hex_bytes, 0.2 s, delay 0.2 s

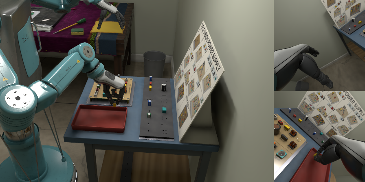R -70 591 801, 0 100 0, 100 0 -7, 0, tips 15 37 124, 16 56 125, 6 44 63. L -122 485 1292, 0 100 0, -99 0 -11, 96, tips 15 12 123, 21 -106 124, 4 -106 125. Base. Camera 654, 1 56 83, 100 -2 0

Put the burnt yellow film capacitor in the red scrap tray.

7FF7FD804800800800FFC800800800800800800800800800800800800800800800000800800800800800800800800800800800800
